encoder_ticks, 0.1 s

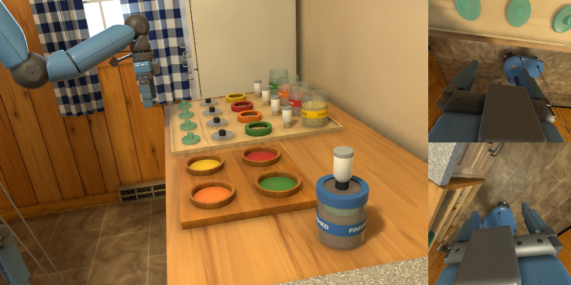R joints 36 -2 116 0 -106 0, 370 -431 125, 11 -8 -99, -60 -80 0, 94. L joints 28 12 97 0 -109 -28, 457 413 113, 0 0 -100, 0 -100 0, 94. Torso joints 829. Base. Camera 625 -700 410, 2 92 -39, 99 -6 -10
2463,2026,3370,2048,840,2052,94,2363,2189,3149,2048,806,1733,94,829,0,0,2048

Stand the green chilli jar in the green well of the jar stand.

2461,2027,3369,2047,840,2053,94,2363,2191,3145,2048,807,1733,94,829,29,18,2046
